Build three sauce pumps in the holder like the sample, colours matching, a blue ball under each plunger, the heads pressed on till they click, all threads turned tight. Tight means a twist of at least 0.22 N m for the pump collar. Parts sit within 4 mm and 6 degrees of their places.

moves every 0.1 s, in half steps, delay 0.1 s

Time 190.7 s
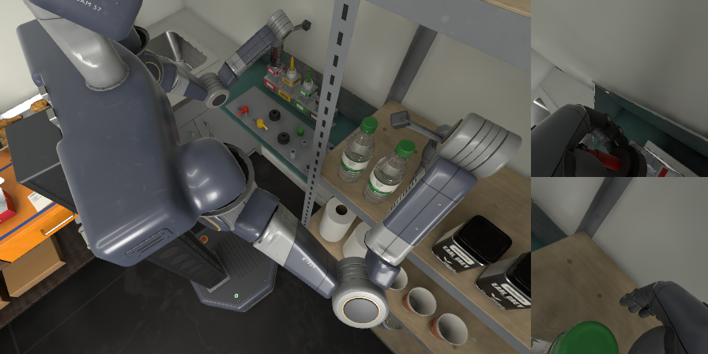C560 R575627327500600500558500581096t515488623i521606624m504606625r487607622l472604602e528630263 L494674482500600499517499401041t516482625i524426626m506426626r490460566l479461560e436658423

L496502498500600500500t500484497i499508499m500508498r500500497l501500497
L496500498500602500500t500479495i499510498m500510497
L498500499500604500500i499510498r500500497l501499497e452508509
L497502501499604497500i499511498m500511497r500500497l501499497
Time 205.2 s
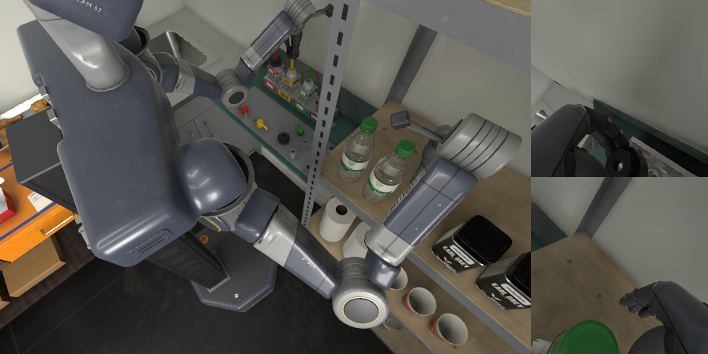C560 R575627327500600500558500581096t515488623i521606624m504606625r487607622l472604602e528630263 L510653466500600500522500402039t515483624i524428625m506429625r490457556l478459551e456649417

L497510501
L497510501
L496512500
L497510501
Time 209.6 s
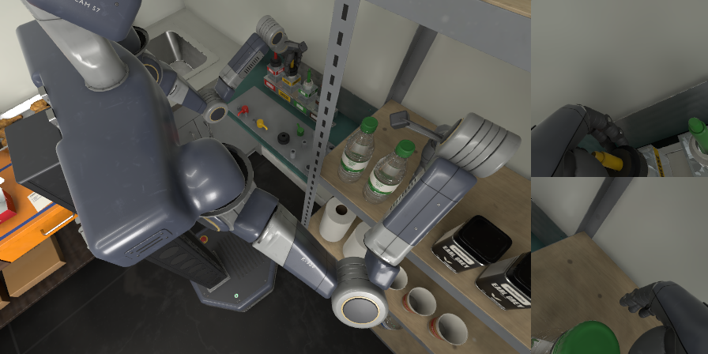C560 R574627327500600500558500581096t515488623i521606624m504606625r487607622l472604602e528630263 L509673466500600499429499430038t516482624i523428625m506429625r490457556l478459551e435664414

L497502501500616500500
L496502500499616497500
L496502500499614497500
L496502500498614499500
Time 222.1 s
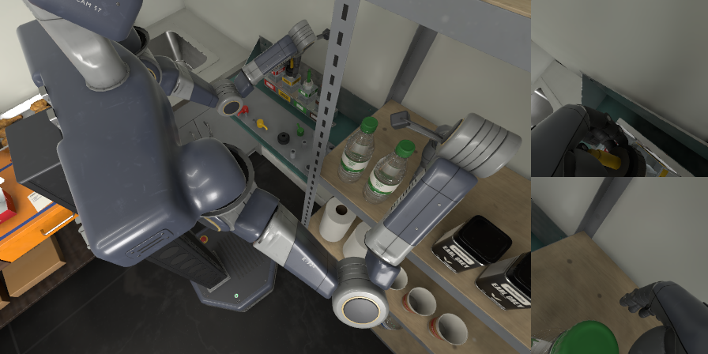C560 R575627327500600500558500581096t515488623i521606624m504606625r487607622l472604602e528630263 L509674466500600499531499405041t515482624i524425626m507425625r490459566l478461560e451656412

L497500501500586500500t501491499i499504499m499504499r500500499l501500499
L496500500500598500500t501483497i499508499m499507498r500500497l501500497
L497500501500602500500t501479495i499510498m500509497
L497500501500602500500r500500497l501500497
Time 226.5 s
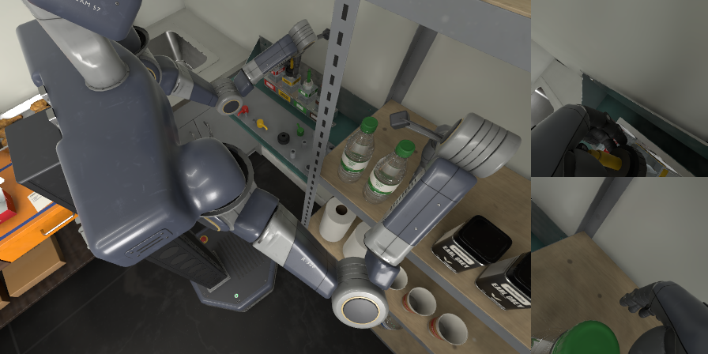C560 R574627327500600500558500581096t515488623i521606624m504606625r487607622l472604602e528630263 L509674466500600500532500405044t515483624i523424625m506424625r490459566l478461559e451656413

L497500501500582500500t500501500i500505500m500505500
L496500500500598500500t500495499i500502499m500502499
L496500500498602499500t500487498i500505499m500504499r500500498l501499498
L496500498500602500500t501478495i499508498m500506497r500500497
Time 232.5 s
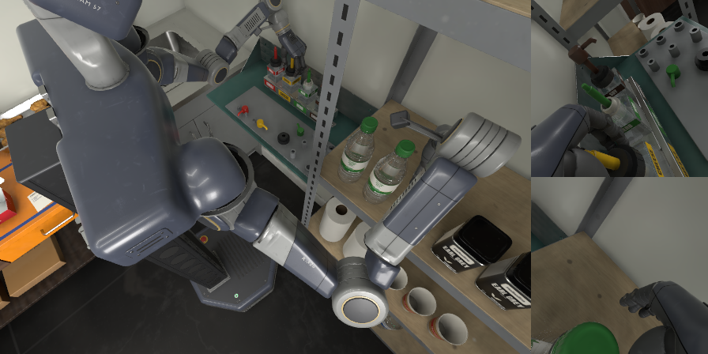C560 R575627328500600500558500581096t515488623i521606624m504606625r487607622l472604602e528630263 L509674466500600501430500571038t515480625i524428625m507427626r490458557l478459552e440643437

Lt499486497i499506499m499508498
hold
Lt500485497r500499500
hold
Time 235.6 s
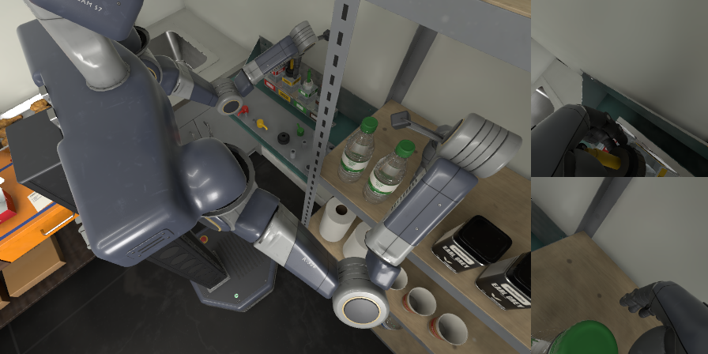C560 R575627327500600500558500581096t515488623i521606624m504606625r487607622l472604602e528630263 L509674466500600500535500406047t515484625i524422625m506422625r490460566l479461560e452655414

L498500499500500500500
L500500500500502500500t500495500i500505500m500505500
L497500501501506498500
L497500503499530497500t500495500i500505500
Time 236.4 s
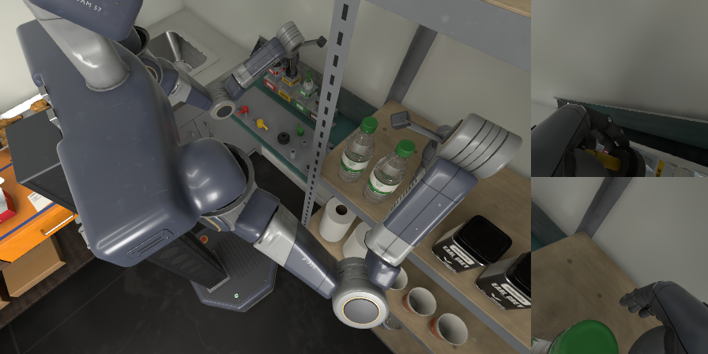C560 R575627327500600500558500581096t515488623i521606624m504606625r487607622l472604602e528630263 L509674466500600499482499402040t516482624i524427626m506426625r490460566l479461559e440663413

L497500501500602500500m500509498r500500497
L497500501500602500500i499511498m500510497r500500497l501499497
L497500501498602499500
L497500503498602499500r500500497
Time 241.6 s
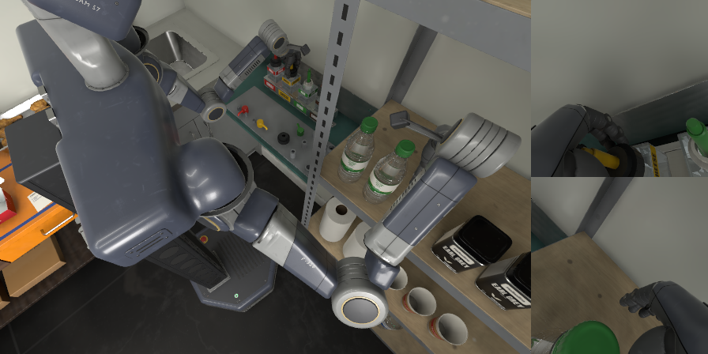C560 R574627327500600500558500581096t515488623i521606624m504606625r487607622l472604602e528630263 L509675466499600499435499424038t516480624i524427625m506426625r490460563l479461557e434664415

L497496501499604497500r500500497
L497496503499582497500r500500497l500500498
L497496503501540498500r500500497l500500498
Lt500483496i499509498m499508498l500500498
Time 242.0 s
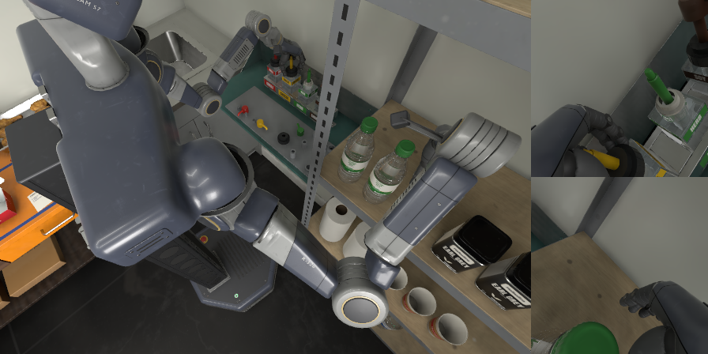C560 R575627328500600500558500581096t515488623i521606624m504606625r487607622l472604602e528630263 L509675466500600500405500470038t516480624i524427625m507427625r490460560l479460554e431663420

Lt499486497i499507498m499507498r500499497l500499498
L498496499498500499500
Li499507499m500507498l500499499
Lr500499499l500499499
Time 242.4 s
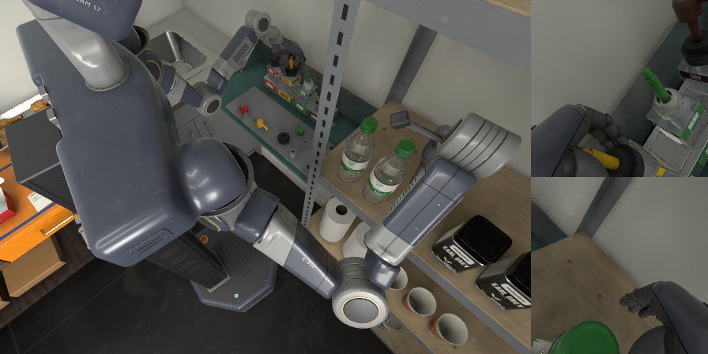C560 R575627327500600500558500581096t515488623i521606624m504606625r487607622l472604602e528630263 L509675466500600500404500471039t515480624i524427625m506426625r490459557l479459552e431662420

hold
hold
L496498498r499498499
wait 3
L498498499500498500500t500493499i500504499m500504499
L498498499500490500500t500501500i500501500m500501500
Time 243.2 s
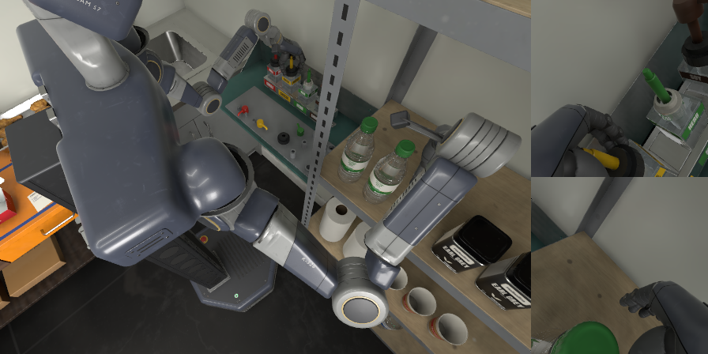C560 R575627328500600500558500581096t515488623i521606624m504606625r487607622l472604602e528630263 L509675466500600499405500470039t515480624i524427625m506426625r490457556l478459551e431662420

L496498498500462500500t500501500i500498500m500498500
L496498500500432500500t500502500i500497500m500497500
L498498499502420501500t500502500i500496500m500496500
L498500499502418501500i500497500e519500487
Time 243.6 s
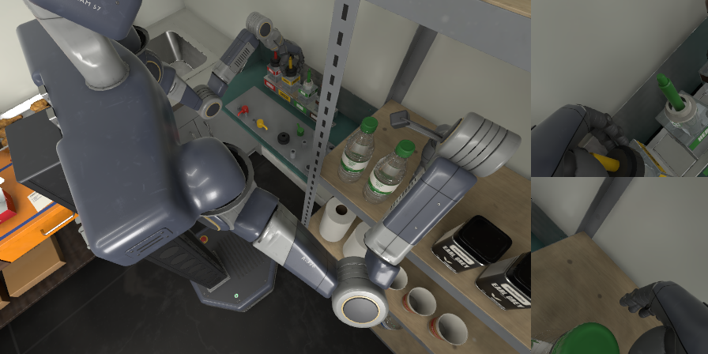C560 R574627328500600500558500581096t515488623i521606624m504606625r487607622l472604602e528630263 L509675466500600499421499439044t514483624i524425625m506424625r490457556l478459551e432664415

L498500499500418500500m500499500
L499498502500424500500r500501502l501502502
L499498502500452500500t501500500r500502506l501502506
Lr500501504
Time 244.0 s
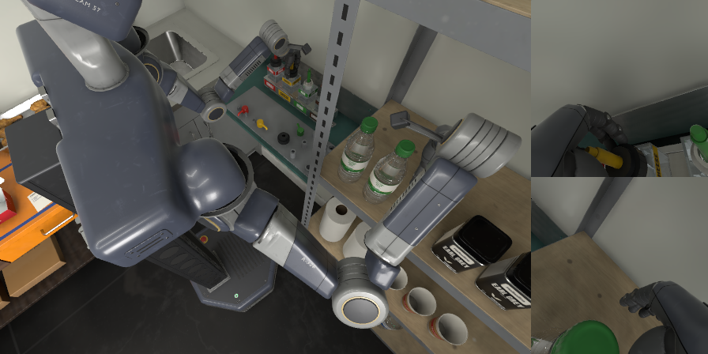C560 R575627327500600500558500581096t515488623i521606624m504606625r487607622l472604602e528630263 L509675466500600500466500406047t514484624i524423625m506422625r490458557l479460552e438663414

Lr500502504l500501503
Lr500502503l500500502
Lt500496500i500504500m500504500r500501505l500500503
L496500498500502500500t500495500i500505500m500505500
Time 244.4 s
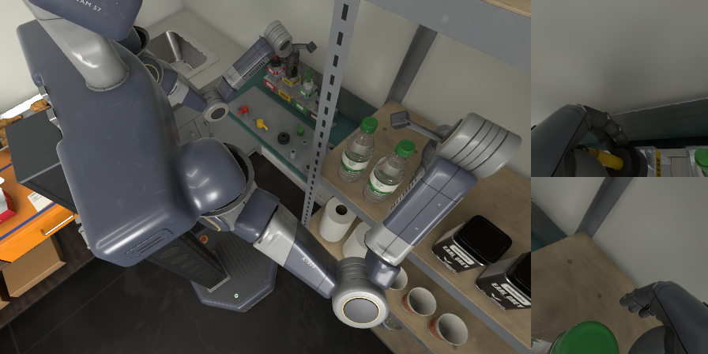C560 R574627327500600500558500581096t515488623i521606624m504606625r487607622l472604602e528630263 L509675466500600499469499405047t515484624i524423625m506422625r490460563l478461557e438663414

L498500499501504498500t500495500i500505500m500505500
L498500499501504498500t500501500i499500500m500505500
L496500498500506500500t500499500i499501500m500501500
L496500498500520500500t501486497i499507499m500506498r500500499l501500499
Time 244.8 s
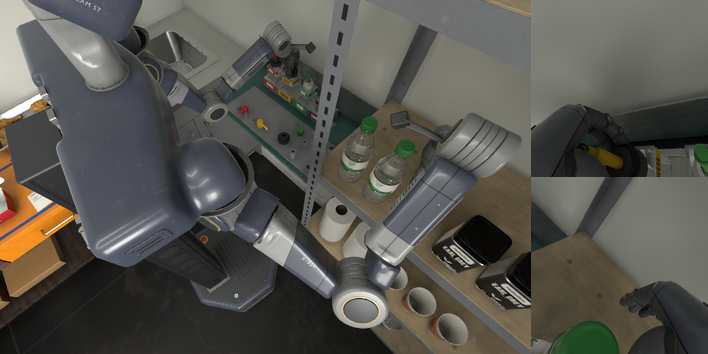C560 R575627327500600500558500581096t515488623i521606624m504606625r487607622l472604602e528630263 L509675466500600500467500406041t515483625i524426626m506427626r490460566l478461559e437663414

L497500501500532500500t502472493i499514497m500511496r500500497l501500497
L497498501500536500500t503465488i499518495m500515494
L498498499500536500500t502467489r500500497
L498498499500526500500t502466489i498519495m499516494r500500497l501500498
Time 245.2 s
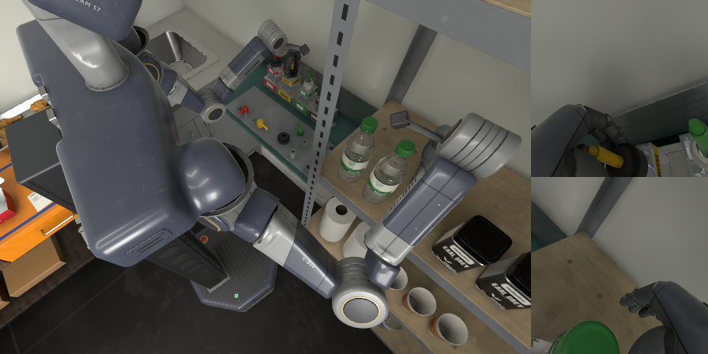C560 R574627328500600500558500581096t515488623i521606624m504606625r487607622l472604602e528630263 L509675466500600500446500416037t516479624i524427625m506428625r490460563l479461557e434664414

L497498501500516500500l501500498
L497498501501514498500t503467489r500500497l500500498
L496498500501512498500m500516495r500499497l500500498
L496498498500512500500
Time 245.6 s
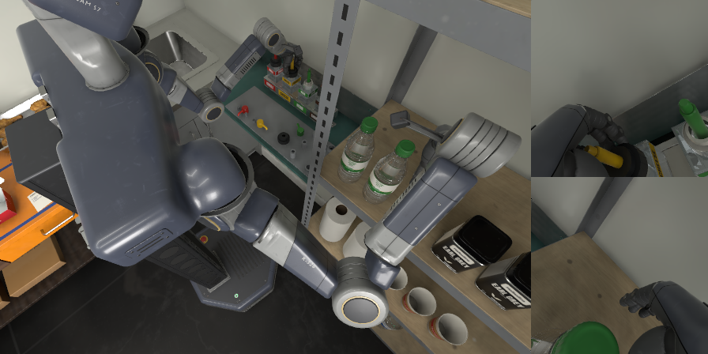C560 R575627327500600500558500581096t515488623i521606624m504606625r487607622l472604602e528630263 L509675466500600500435500424037t515479624i524427625m505429625r490460560l479461555e433665415

L498498499500514500500m500515495r500499498l500499498
L498498499498522499500
L498498499498532499500
L497498501500538500500r500499498l500499499
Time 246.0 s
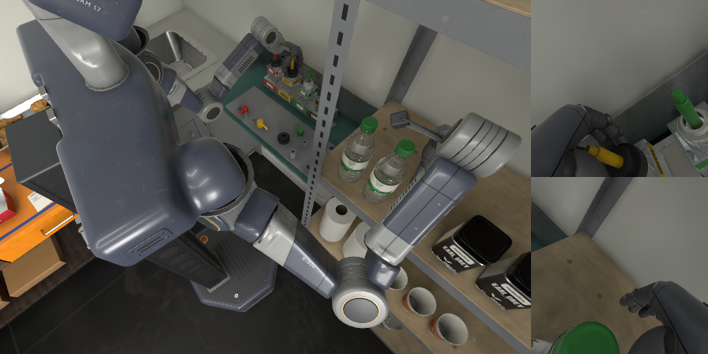C560 R575627328500600500558500581096t515488623i521606624m504606625r487607622l472604602e528630263 L509675466500600500425500434037t515479624i524427625m506428625r490459558l479460552e432664416

L497498501500538500500
L498498499500536500500
L497498497501538498500r499498499l500499499
L497498497499538497500
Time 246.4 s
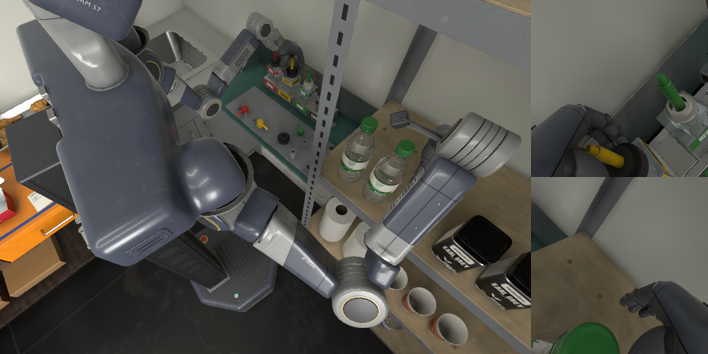C560 R574627328500600500558500581096t515488623i521606624m504606625r487607622l472604602e528630263 L509675466500600500410500457036t519479624i523426625m505430625r490458556l478459552e431663419

L499498497498538499500t497466489
L499498497500538500500
L497498497500538500500t493466488m501512495
L499498497500490500500
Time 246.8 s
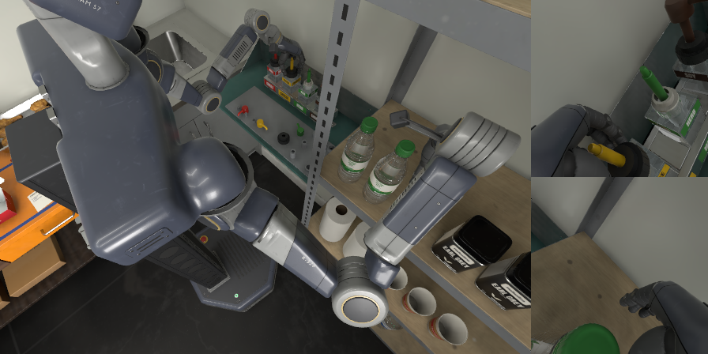C560 R574627328500600500558500581096t515488623i521606624m504606625r487607622l472604602e528630263 L509675467500600500401500483036t523479624i523426625m505431625r490457556l478458551e431661423

Lt490467489i499521495
L498498495
hold
hold
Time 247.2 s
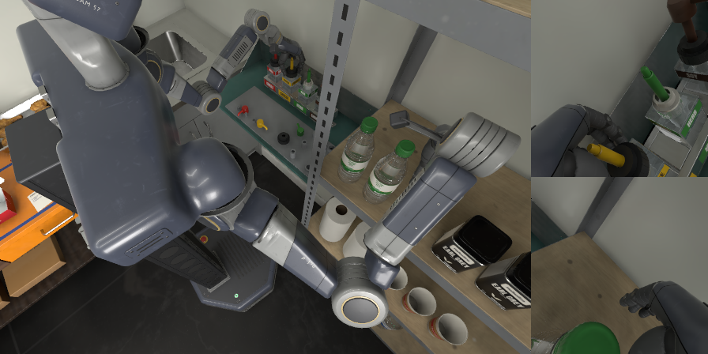C560 R574627327500600500558500581096t515488623i521606624m504606625r487607622l472604602e528630263 L509675466500600500403500475036t519479624i523426625m506430625r490457556l478458551e431662421

hold
Lt493466488i499520495
L499498497500508500500
L499498497500524500500
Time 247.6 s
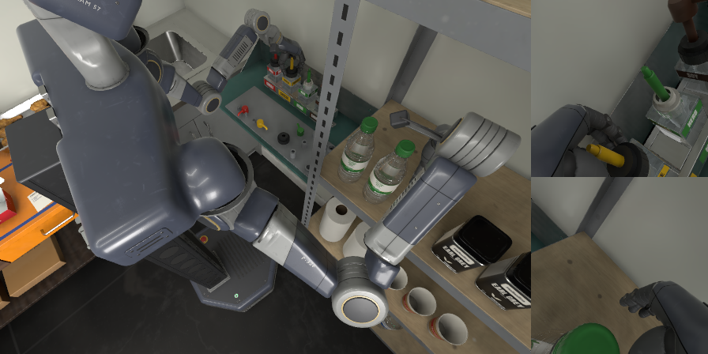C560 R574627328500600500558500581096t515488623i521606624m504606625r487607622l472604602e528630263 L509675467500600500403500475036t518479624i523426625m506430625r490457556l478458551e431662421

L499498497500536500500
L499498497500540500500t492467488
L498498495501534498500
Lt490466488m501512496
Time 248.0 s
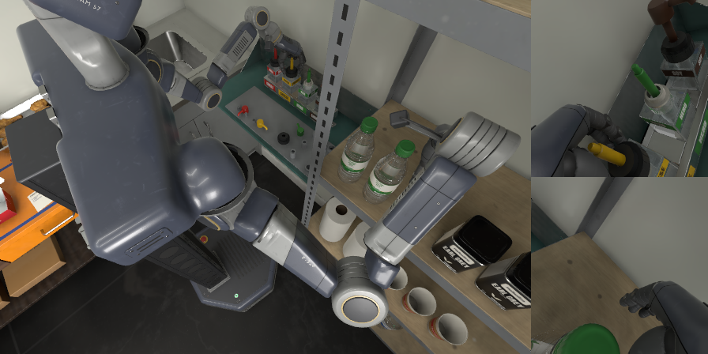C560 R574627328500600500558500581096t515488623i521606624m504606625r487607622l472604602e528630263 L509675467500600500400500497035t517478624i523425626m506431624r490457556l478458551e432659425

L496498494498508499500t498470490
Lt504472491i498524493m500510497
Lt515476492i498522495m499512496
L493500492499502502500i498521495m499512496
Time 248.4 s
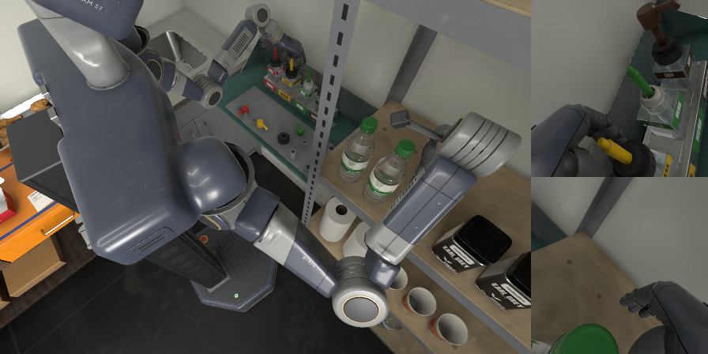C560 R575627328500600500558501581096t515488623i521606624m504606625r487607622l472604602e528630263 L510674467502600500400502502012t501461619i524430625m506438623r490457556l478458551e432659426

L493500492499500502500t515484495i498519495m499509497r500500501
L494502489498498504500t513498500i498510497m500498500r500502503l500500502
L493502486498482504500t511515504i498498499m501486502r500501505l501503505
L493502486499450502500t510523505i499493500m501481503r500502505l501503507
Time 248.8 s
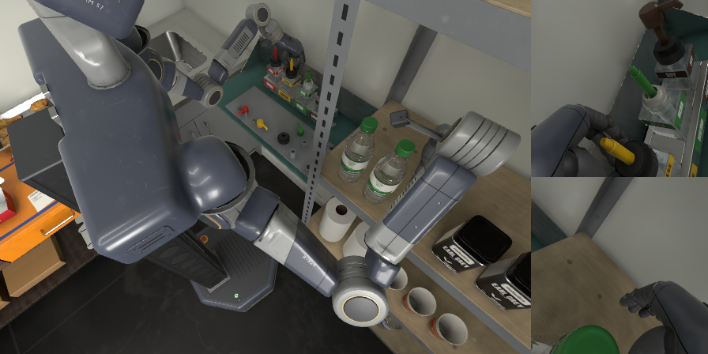C560 R575627328500600500558500581096t515488623i521606624m504606625r487607622l472604602e528630263 L510674468501600500400501499012t503462620i525429626m505440622r490458557l478458552e432659425

L495502487499426502500t513524505i499492500m501484503r500501504l501502506
L498500490500418500500t515519502i500493500m500492501r500500502
L499500497502416501500t508508500i500498500m500498500r500500502
L501502503502418501500t501500500r500500502l500500501
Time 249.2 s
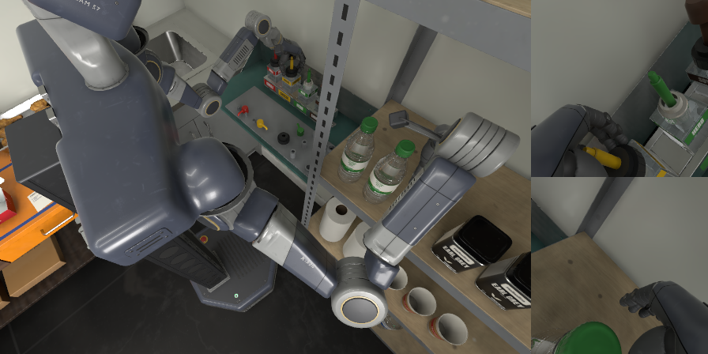C560 R574627327500600500558500581096t515488623i521606624m504606625r487607622l472604602e528630263 L509674466500600499415500448051t517488624i524421625m506422626r490459562l478461558e432664416

L500500504500434500500t497496500i500501500r500500502
L497498501500466500500i500501500r500500502
L496498500t498497500
hold
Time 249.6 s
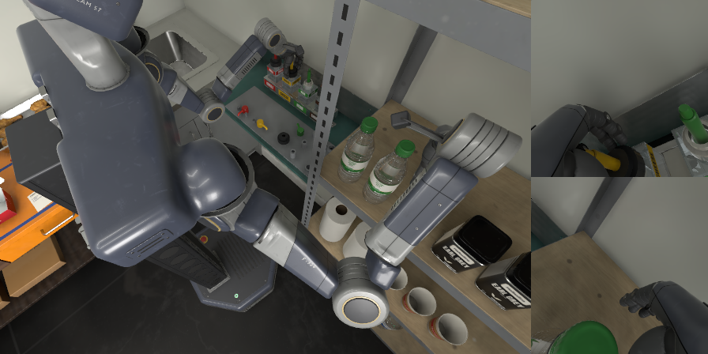C560 R575627328500600500558500582096t515488623i521606624m504606625r487607622l472604602e528630263 L509675466500600500440500420048t516485624i524422625m506422625r490459565l478461559e434664414

L496500500500500500500r500501501
Lt500495500i500505500m500505500
L497500501500502500500
L496498500500506500500i500505500m500505500
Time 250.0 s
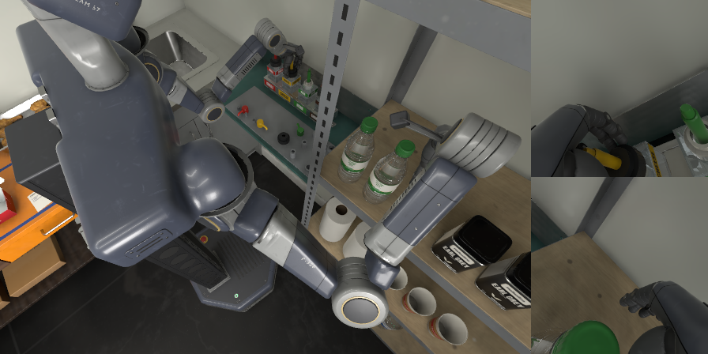C560 R574627327500600500558500581096t515488623i521606624m504606625r487607622l472604602e528630263 L509675466500600500440500420043t515482624i524424625m506424625r490460566l478461559e434664414

L496498500t500499500i500501500m500501500
L496500500500512500500t501488498i499506499m500505498r500500499l501500499
L496500500500526500500t502475494i499512497m500511496r500500497l501500497
L497498501498536499500t502465489i498517496m499516495
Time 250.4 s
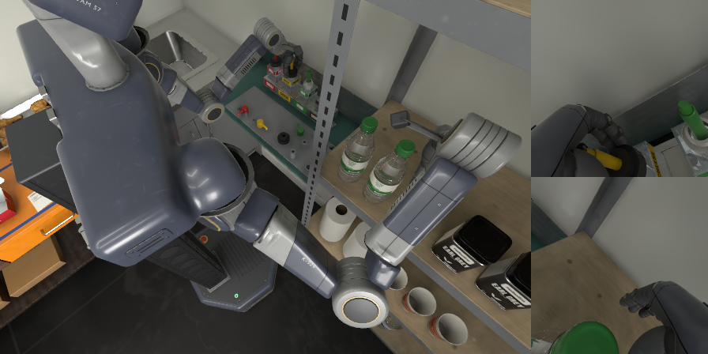C560 R575627327500600500558500581096t515488623i521606624m504606625r487607622l472604602e528630263 L509675466500600500434500425040t516481624i524426626m506426625r490460566l479461559e433665415

L497498501498540499500r500500497
L498498499501542498500i498519495m500515495r500500497l501499498
L498498499501542498500t496467489l501499498
L498498499500538500500t493468489r500500497l501499498
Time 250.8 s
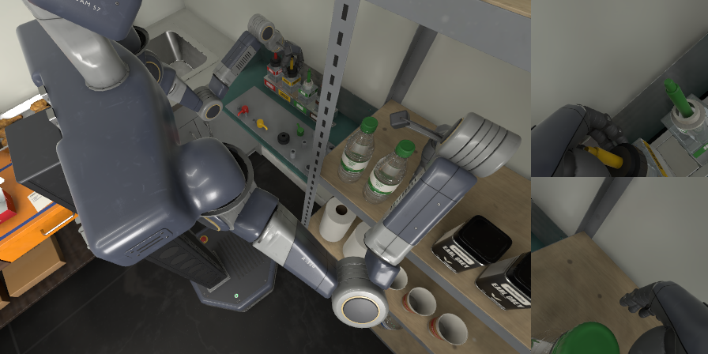C560 R574627328500600500558500582096t515488623i521606624m504606625r487607622l472604602e528630263 L509675466500600500415500447036t523478624i523426625m504429625r490460562l479460556e431664417

L498498499500494500500t489468489r500499497l500500498
hold
Lt486467489r500499497l500500498
hold
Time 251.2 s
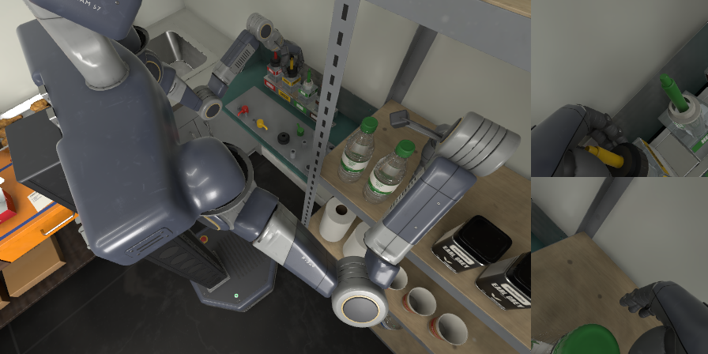C560 R574627327500600500558500581096t515488623i521606624m504606625r487607622l472604602e528630263 L509675466500600500415500447036t523478624i523426625m504429625r490459559l479460553e431664417

hold
Lt487467488r500499499l500499499
hold
L498498499500506500500t486467488
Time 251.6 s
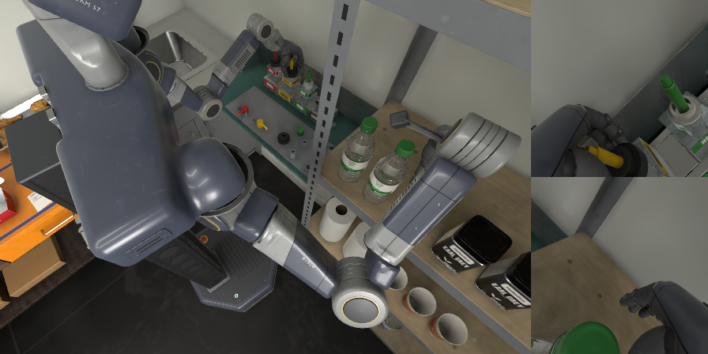C560 R574627328500600500558500581096t515488623i521606624m504606625r487607622l472604602e528630263 L509675466500600500415500447036t522479624i523426625m504429625r490459557l478459552e431664417

L498498499500518500500t485467488i499519496r499499499l500499499
L498498499501528498500
L498498499501530498500
L499498497500526500500
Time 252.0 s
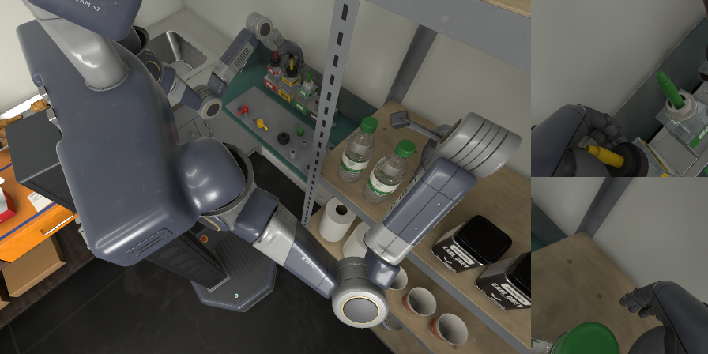C560 R574627328500600500558500582096t515488623i521606624m504606625r487607622l472604602e528630263 L508675467500600500410500457036t521479624i524426626m504429625r490458556l478458551e431664418

L500498496500518500500t485467488m502513496r500499500
Lt502471490i497524493m501513496
L495502496t518478493i497520494m500512496
Lt518486497i497519495m500511497
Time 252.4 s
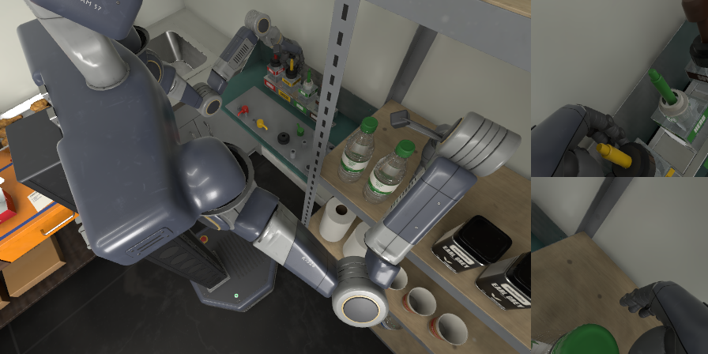C560 R575627328500600500558501581096t515488623i521606624m504606625r487607622l472604602e528630263 L510674467501600501406501466002t501452615i525433625m506439622r490457556l478458551e431663420

Li496518495m499510497
L492502490t514492498i496517495m499507497l500500501
L494504489497496501500t512505503i497508498m500498500r500502502l501501503
L497504488499482502500t509522507i499496500m501486503r500500505l501503505
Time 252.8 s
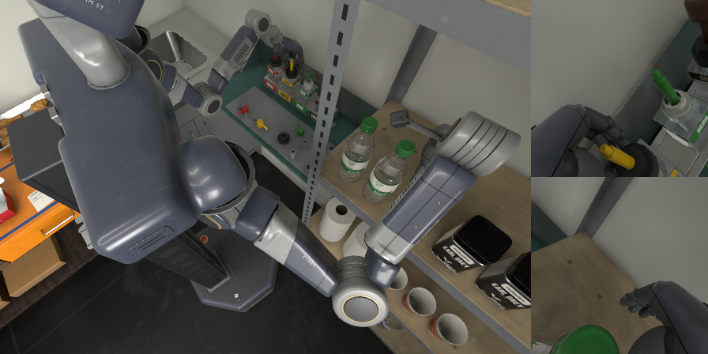C560 R575627328500600500558500581096t515488623i521606624m504606625r487607622l472604602e528630263 L509674468501600501406501466000t502452616i525432625m505443622r490457556l478458551e431663420

L495506487499452502500t507531507i499490500m501480503r500502509l501502507
L497506483497428501500t509534507i500488500
L495508482497418503500t512539507i500492500r500502504l500500504
L494510480497416503500t515544507i500498500r500500502
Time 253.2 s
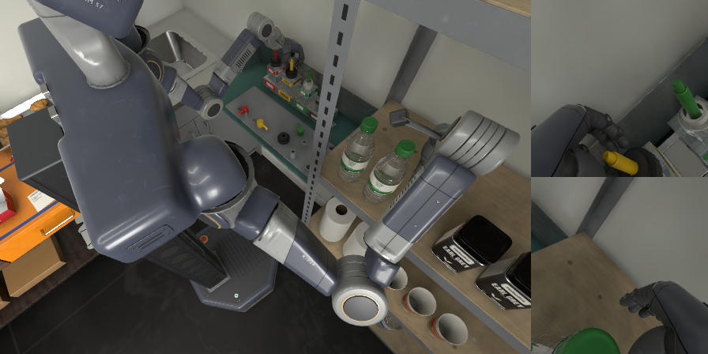C560 R575627328500600499558501582096t515488623i521606624m504606625r487607622l472604602e528630263 L510673469501600501426502433018t503456617i524423625m507424625r490459565l479461558e434664416

L494512475497416501500t518549506r500500501
L497516472497430501500t522552505
L503522473497462503500t525550502
L509522471497488503500t524551501
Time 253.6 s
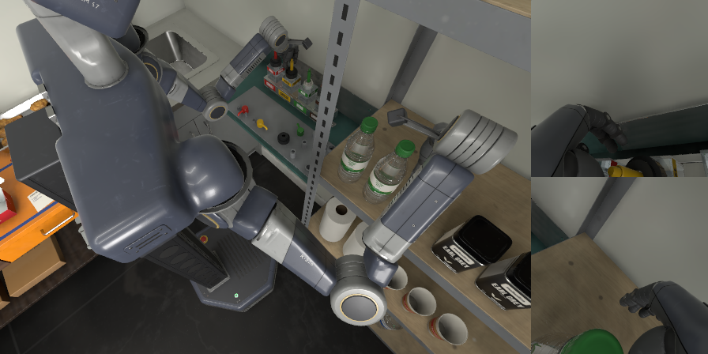C560 R573626329500600500558500582096t515488623i521606624m504606625r487607622l472604602e528630263 L507672470501600502471503404028t505465620i524422625m507422625r490460566l478461559e439662414

Lt522550500
Lt520550499
Lt514523504i500505500m500505500
L513526462496502500500t511514503
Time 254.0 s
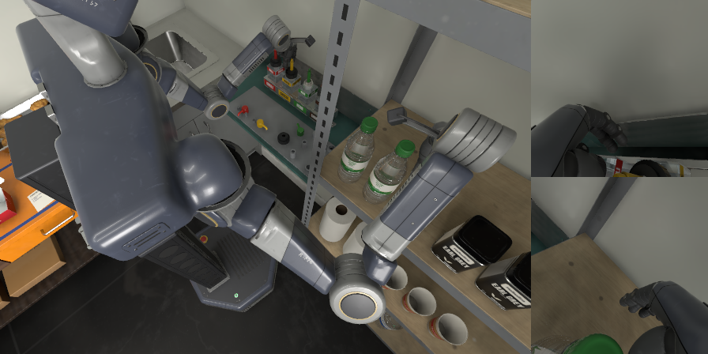C560 R574626329500600499558501582096t515488623i521606624m504606625r487607622l472604602e528630263 L507671471500600503473503404030t505467622i524422625m507422625r490460566l478461559e440662414

L512526464496504500500t511512503i500505500m500505500
Lt513512505i500505500m500505500
L507520479497508501500t514513507i500505500m500505500
L507518484497522501500t515512507i500505500m500505500
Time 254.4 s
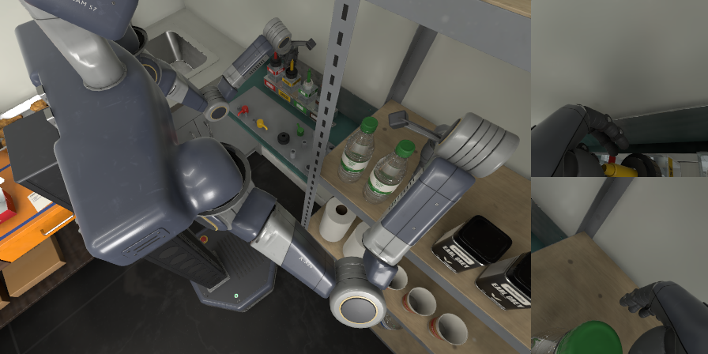C560 R574626327500600500558500581096t515488623i521606624m504606625r487607622l472604602e528630263 L508672468500600502470502405013t500457617i524429626m506429625r490460566l478461559e439663414

L507520484496532498500t515511507i500505500m500505500
L505520485496536498500t515509507i500505500m500505500
L505520485497538501500t515508506i500506500m500505500
L506520487497538501500t514507506i500501500m500505500
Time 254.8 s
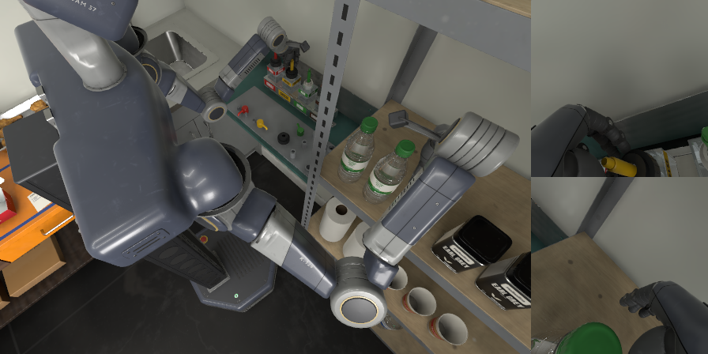C560 R574626327500600500558500581096t515488623i521606624m504606625r487607622l472604602e528630263 L508672467500600502448502415007t501457619i524434626m506435625r490460566l478461559e436664414

L506522487496538500500t514504505m500505500
L503522488496538500500m500505500
L501522487496538500500t514501504m500501500
L501520487496538500500t514498502
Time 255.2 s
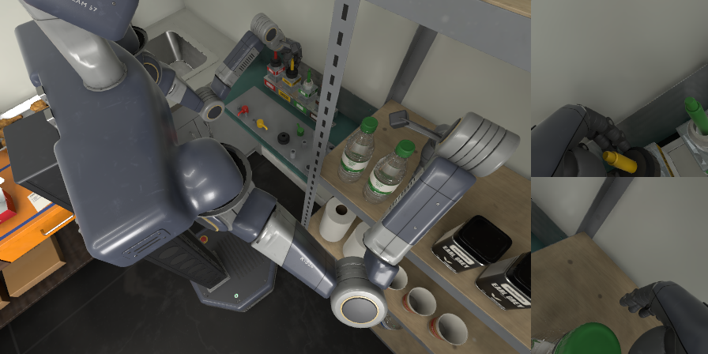C560 R574627328500600500558500581096t515488623i521606624m504606625r487607622l472604602e528630263 L509672468500600502426501433009t501460622i524432626m506440626r490460566l478461559e433664416

L504514486496538498500i500506499m500503499
L503510484498538499500t515484495i499512497m499509496r500500498l501500498
L503508484498534499500t515471488i498518494m499514493r500500497
Lt515466484i497521493m499515492l501500497
